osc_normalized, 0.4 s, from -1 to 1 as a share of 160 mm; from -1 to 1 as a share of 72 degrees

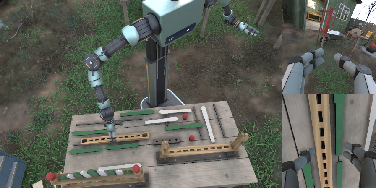R 221 -628 82, 24 -13 -96, 83 -48 27, 65, tips 0 -42 146, 12 41 147, -12 40 147. L 225 741 259, 94 28 -19, 32 -92 24, 24, tips 0 21 146, 12 -20 147, -12 -20 146. Base. Camera 799 -676 1323, -50 26 -82, 56 83 -8

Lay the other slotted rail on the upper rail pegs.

[-0.023, -0.021, -0.043, 0.003, 0.004, 0.000, -0.04, 0.000, 0.000, 0.000, 0.000, 0.000, 0.000, 0.000, 0.000, 0.000, 0.000, 0.000, 0.000, 0.000, 0.000, 0.000, 0.61, 0.000, 0.000, 0.000, 0.000, 0.000, 0.000, 0.000, 0.000, 0.000, 0.000, 0.000, 0.000]
